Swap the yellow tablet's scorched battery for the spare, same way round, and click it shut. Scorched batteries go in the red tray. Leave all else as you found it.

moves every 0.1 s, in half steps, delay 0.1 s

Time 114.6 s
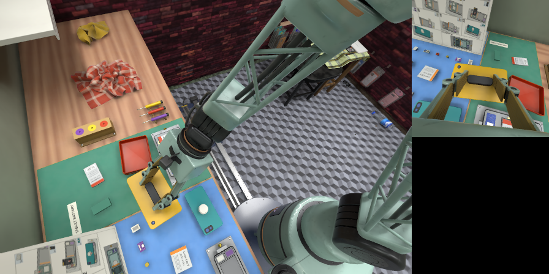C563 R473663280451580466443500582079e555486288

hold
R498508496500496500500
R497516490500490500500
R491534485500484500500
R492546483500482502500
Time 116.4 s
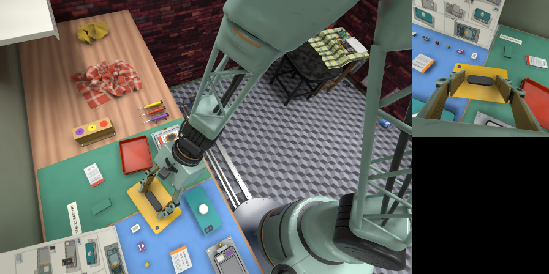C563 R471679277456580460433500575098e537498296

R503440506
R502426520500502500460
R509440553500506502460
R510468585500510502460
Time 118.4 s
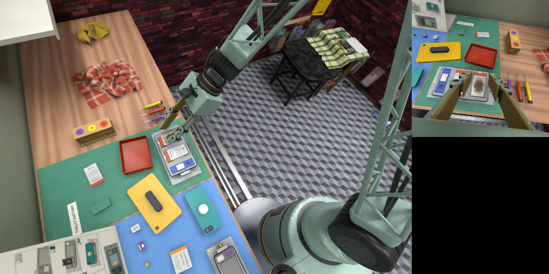C563 R479666337445579472455500589055e561495320

hold
hold
R502506500
R504514500
R504524500
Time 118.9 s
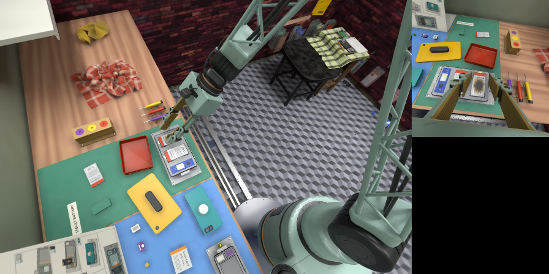C563 R479667337445579472455500589055e561495321

R502530500
R502526500
R500516500
R500506500
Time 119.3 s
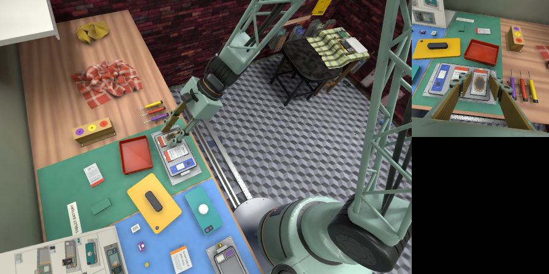C563 R480673338445579472455500589055e558498324

hold
hold
R500500500500500500482
hold
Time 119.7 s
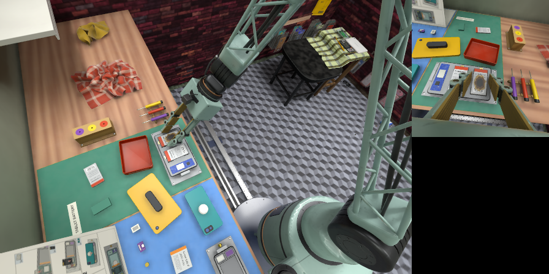C563 R480673337445579472455500589055e557499325

hold
hold
hold
hold
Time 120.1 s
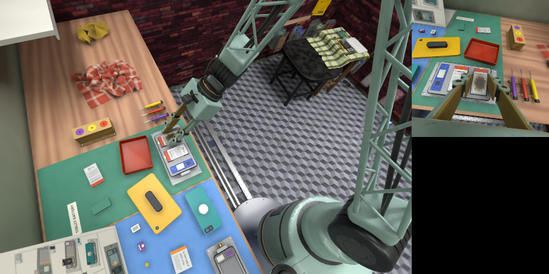C563 R480673338445579472455500589045e557499325

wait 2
R500490500
R498476498
R489454493
R471446485
R443464468
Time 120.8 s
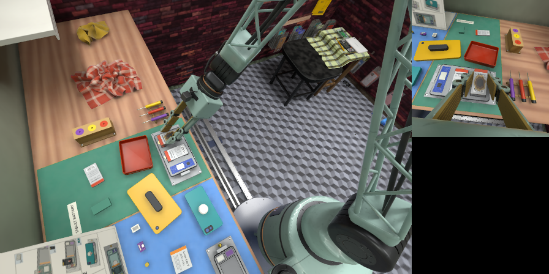C563 R479668337445579472455500589045e560496321

R416488456
R402500451
R406502451
R416514456
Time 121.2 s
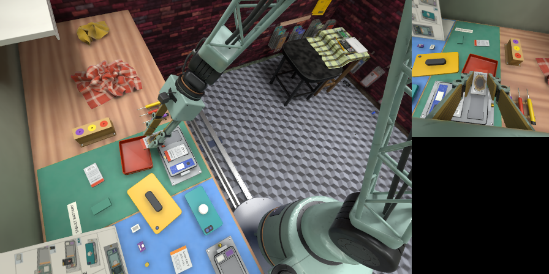C563 R463664328447580472454501589045e553495312

R431528463
R462534478
R487532493
R500520502
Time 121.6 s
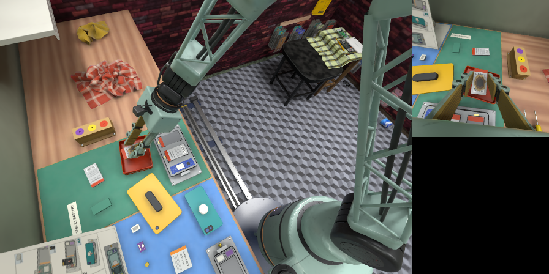C563 R448669320446580472454500589045e542499309

hold
hold
hold
hold
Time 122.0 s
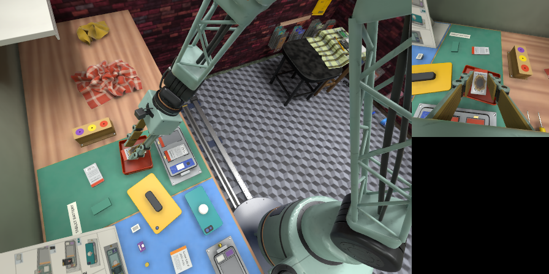C563 R448671321445579472455500589045e540501311

R502508500
R502520500
R500532500
R500536500
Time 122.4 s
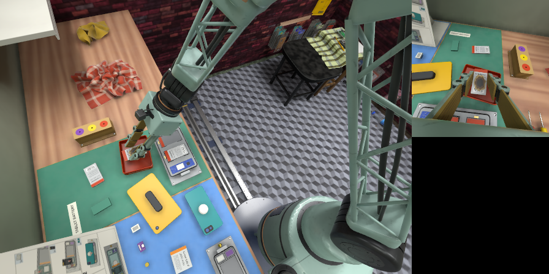C563 R448673321445579472455500589045e539502312

R500530500
R502518500500500500510
R502508500502500500507
hold
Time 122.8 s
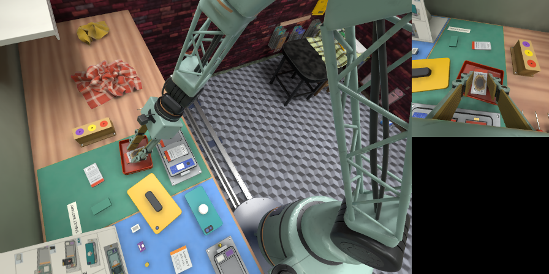C563 R448680321445579472454500589045e535506315

hold
hold
hold
hold
hold
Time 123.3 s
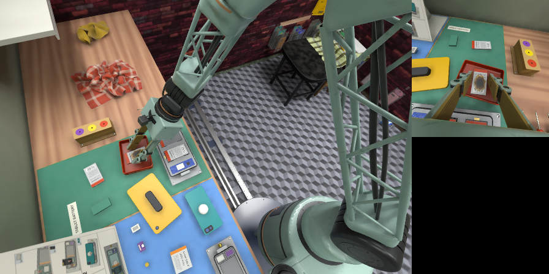C563 R448680321445579472454499589052e535506315

R500486500
R500468500
R500442500
R498426498500498500508
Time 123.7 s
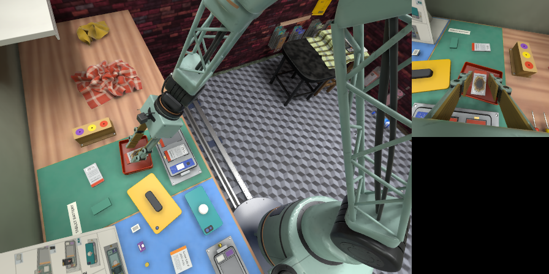C563 R448675321445579472455499589052e537504313

R491436493498486500500
R479460488498474500500
R471484487500466500500
R473494483500464500500
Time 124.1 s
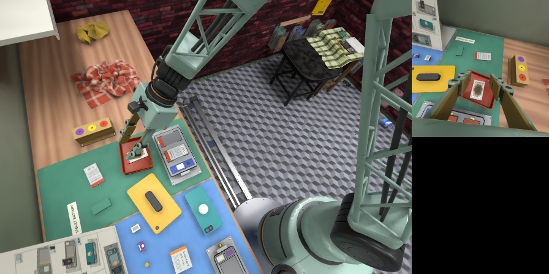C563 R445663319449579466444499583060e543499309

R473502485498464500500
R473504485498464500500
R473502485498464502500
R473502483498464502500
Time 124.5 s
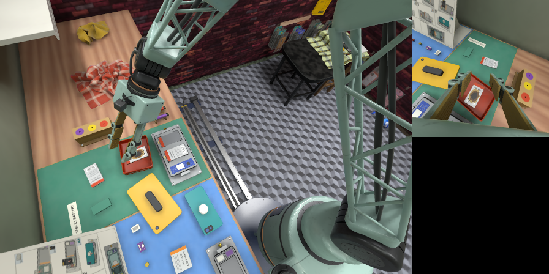C563 R439663315461580453423500564060e535504312

R473500483498464502500
R471500483500464502500
R473502485500466502500
R473500485498466502500
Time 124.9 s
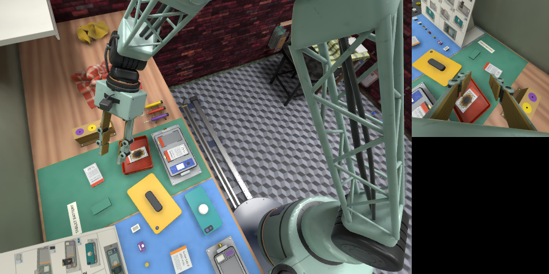C563 R433663312476579444408500540060e526512314

R473500485498464500500
R471502485498464500500
R473502483498466502500
R473502483500466502500
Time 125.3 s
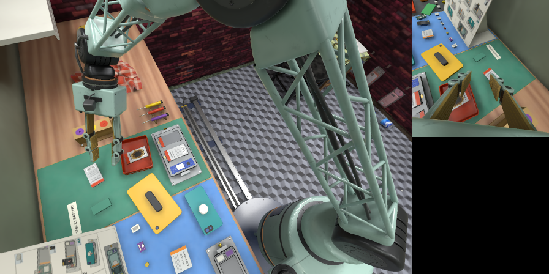C563 R428663309492579439401501513060e515521314

R473500483500466500500
R473502483498466500500
R473502485498464502500
R471500483498464502500
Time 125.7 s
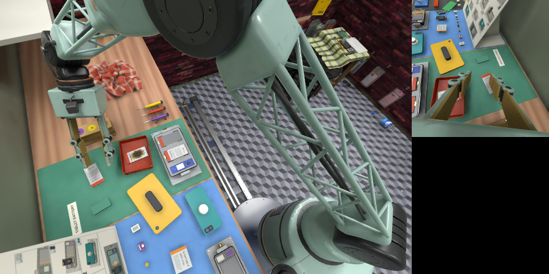C563 R422663306509579440401500486060e505531312

R474502481498466500500
R473502483500466500500
R473502483500464500500
R473504483498464500500
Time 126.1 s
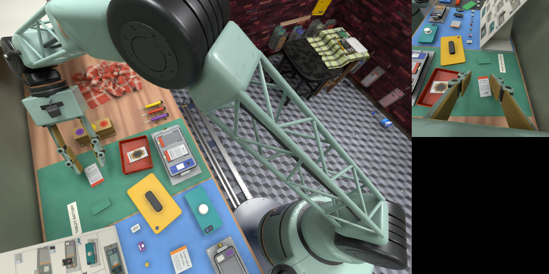C563 R416663302525579444408500460060e494542309

R477524486498470500500
R481542488498476500500
R489546493
R496538498500496500500
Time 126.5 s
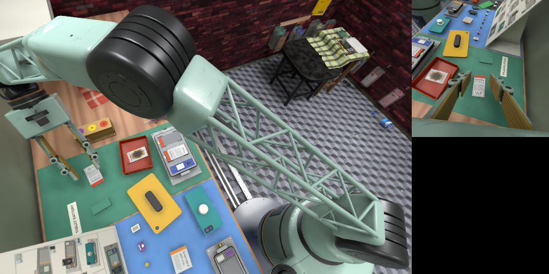C563 R411669300536579450419500441060e484555304

R502518500500500502500
hold
hold
hold
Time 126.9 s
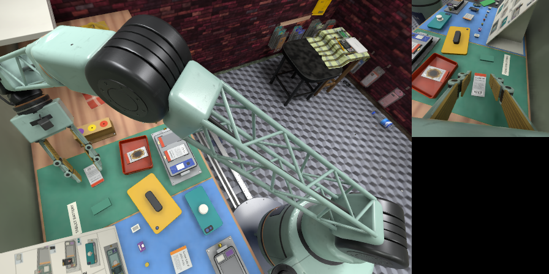C563 R412672300536579450419500441060e482558304

hold
hold
hold
R500510500
R498520500
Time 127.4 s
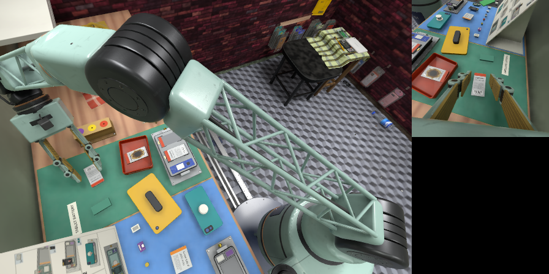C563 R411673300536579450419500441060e482558304

R498530500
R500532500
R500528500
R500520500
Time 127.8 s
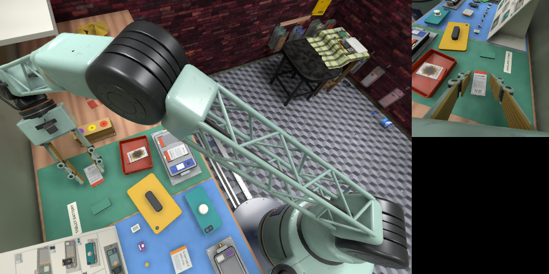C563 R411679300536579450419500441060e481561305

R500510500
hold
hold
R500500500500500500476
hold
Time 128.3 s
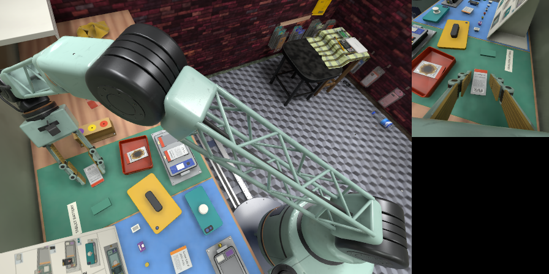C563 R411681300536579450419500441060e480562305

hold
hold
hold
hold
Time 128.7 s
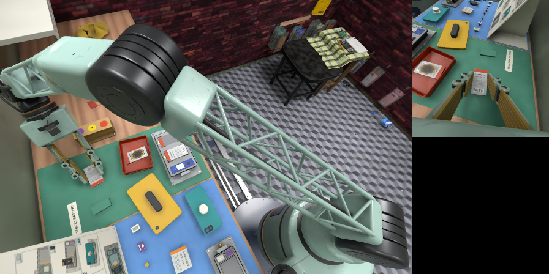C563 R411681300536579450419500441045e480562305

hold
hold
R500484500
R500464500
R500436500
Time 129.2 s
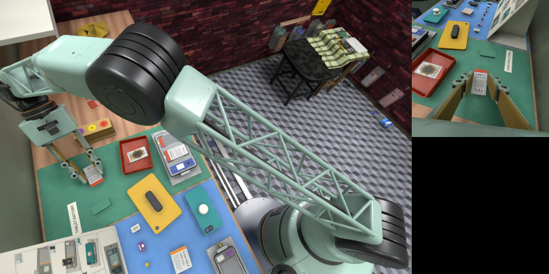C563 R411679300536579450419500441045e480562305

R502418502500502500500
R515418509500510500500
R529438517500522500500
R542466522498530498500
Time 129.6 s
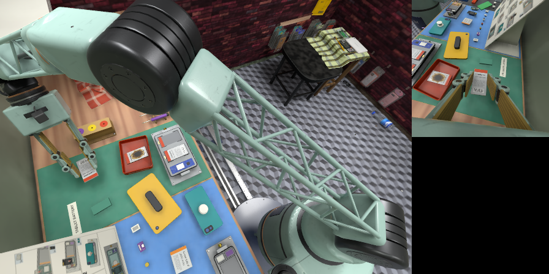C563 R413663301533580449416500446045e486551304

R550488527498536498500
R551500529498538500500
R553500531500538500500
R551498531502536500500
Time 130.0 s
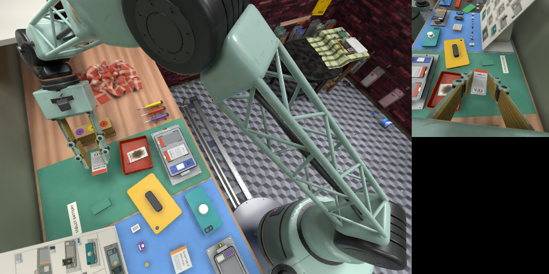C563 R424660306518579441404499471045e499536311

R551498529502536500500
R551498529502536498500
R551498529502536498500
R551498529502534498500
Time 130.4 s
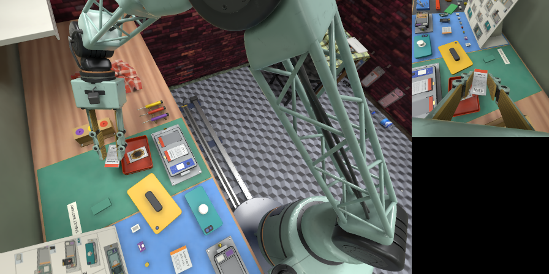C563 R435660313500579438400499500045e514523316

R551498529500536498500
R551498529500536498500
R551498529502536498500
R552498527502536498500
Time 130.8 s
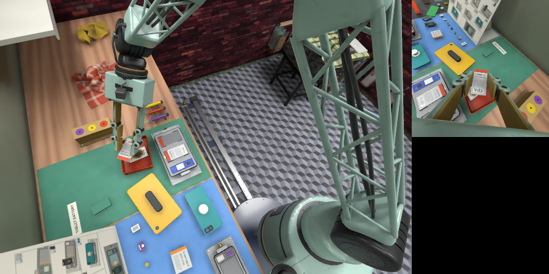C563 R447660319482578440404499528045e528513319

R551500529502536498500
R551500529500534498500
R551498529500536498500
R551498529500536496500
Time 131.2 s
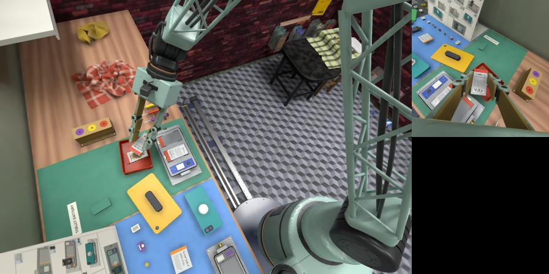C563 R458660325466578448416499554045e542504320

R554500527502536496500
R551500529502536498500
R551500529502536498500
R552502527500536496500
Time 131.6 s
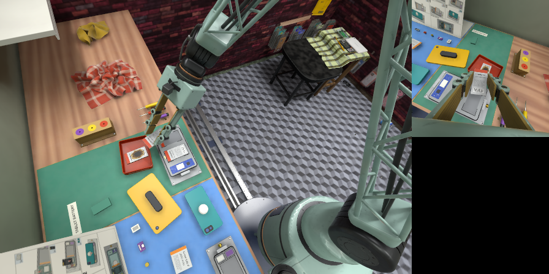C563 R470660332452578460435499576045e555497319

R548510525500534496500
R536530520500524498500
R523550512500514498500
R509552507500508498500
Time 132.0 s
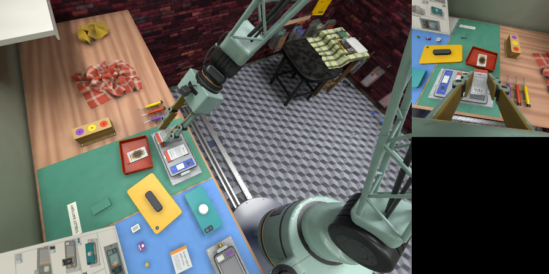C563 R479664337445578471453499588045e562493318

R504536502
R500518500
hold
hold
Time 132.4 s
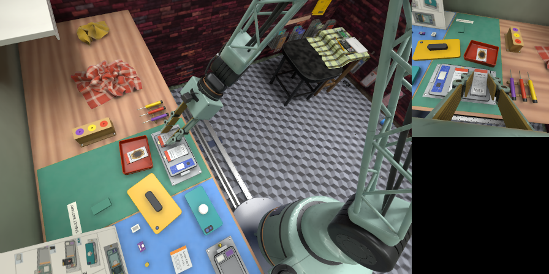C563 R480671337445578472455500589045e559497324

hold
hold
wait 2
R502506500
R502514500
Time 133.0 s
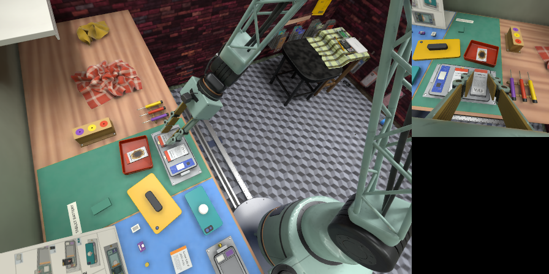C563 R480671337445579473455500589045e558497323

R500518500
R498516500
R496512502
R492512501
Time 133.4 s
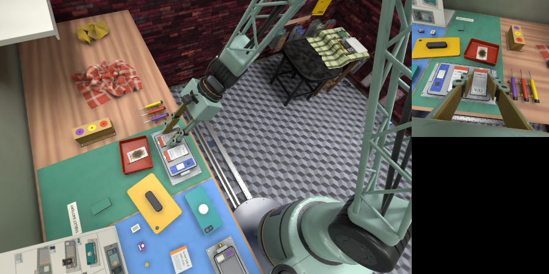C563 R480673337445579472455500589045e557499325

R494512497
R497512494
R503512494
R504512498
R504512502
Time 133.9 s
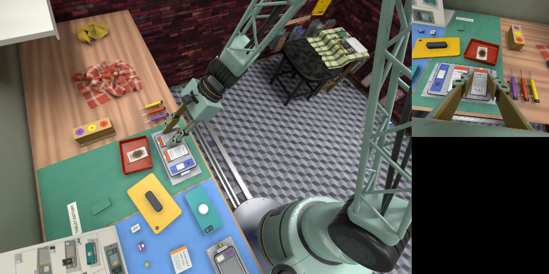C563 R480673337445579473455500589045e557499325

R499512506
R498514502
R496516500
R498516498
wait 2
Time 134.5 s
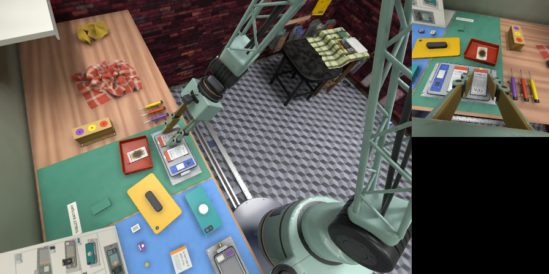C563 R480673337444578472455500589045e557499325

R498514500
R498510500
R500506500
R500504500500500498510
R500502500500500498509
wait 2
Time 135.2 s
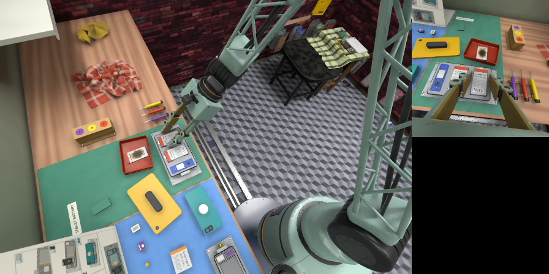C563 R480674337445579472455500589055e557499325

R500498500
R500486500
R498470496
R496452476500498500500
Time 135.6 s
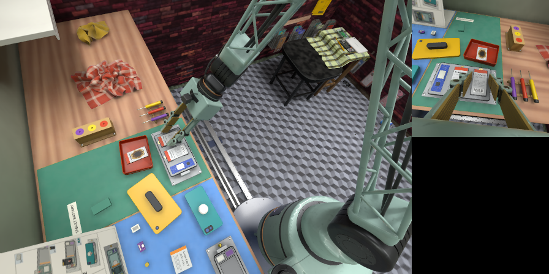C563 R480672337445579472455500589054e558498324

R493444451500494500540
R489460423500490500540
R485486402500488498540
R482502392500486500540
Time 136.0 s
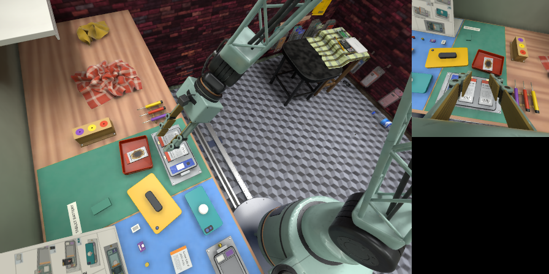C563 R478662325447579470451499587063e562491313

R484500392500484500531
R486500394498486500500
R484500392496486500500
R486500392496484500500
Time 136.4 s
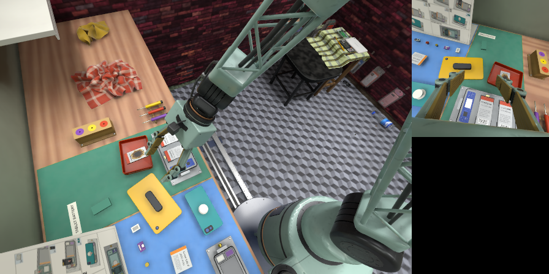C563 R474662301451580466442499582101e558488301

R484504396498484500500
R486520410498488500500
R490536431496490502500
R493540463496494502500
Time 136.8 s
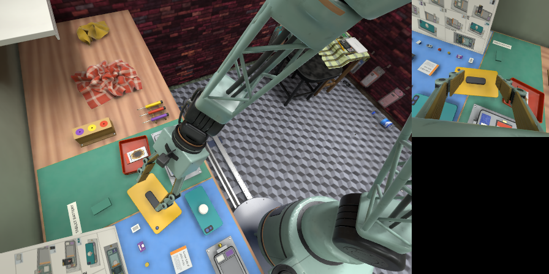C563 R471665280455581462435499576101e552488290

R497536488
R500520498
R502508502
hold
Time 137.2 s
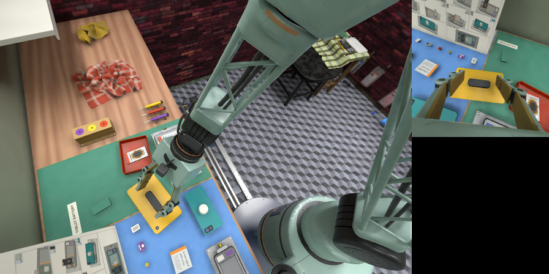C563 R471671277455580460434500575101e544492292

hold
hold
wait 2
R500508500
R500518500
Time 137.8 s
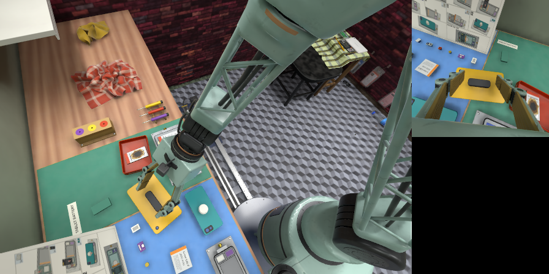C563 R471671277455580460434500575100e544492292

R500530500
R500534498
R500530500
R500518500
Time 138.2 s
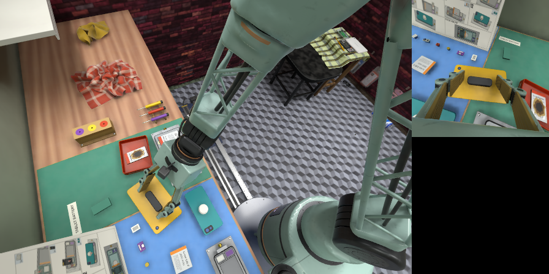C563 R471678277455580460434500575101e539496295

hold
R500502500
hold
R500500500500500500468
